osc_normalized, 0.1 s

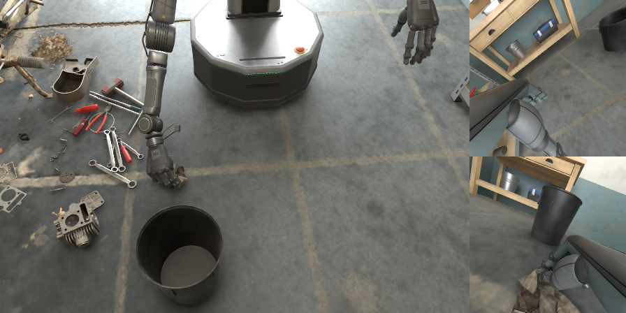R 636 -380 23, 39 27 -88, 91 -2 41, 0, tips 24 52 148, 31 65 151, 7 49 145, -12 51 66, -26 50 60. L 448 408 472, 0 0 -100, -100 0 0, 114, tips 18 13 147, 25 -124 148, 5 -125 149, -15 -125 145, -33 -123 122. Camera 1343 -205 1208, -57 5 -82, 8 100 0

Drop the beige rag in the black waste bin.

[0.015, 0.013, 0.075, 0.036, 0.007, -0.021, 0.99, -0.005, -0.028, 0.021, 0.003, 0.012, 0.007, 0.003, 0.018, 0.012, 0.000, 0.000, 0.000, 0.000, 0.000, 0.000, 0.000, -0.001, 0.000, 0.000, 0.000, 0.000, -1.00, 0.000, 0.000, 0.000, 0.000, 0.000, 0.000, 0.000, 0.000, 0.000, 0.000, 0.000, 0.000, 0.000, 0.000, 0.000]
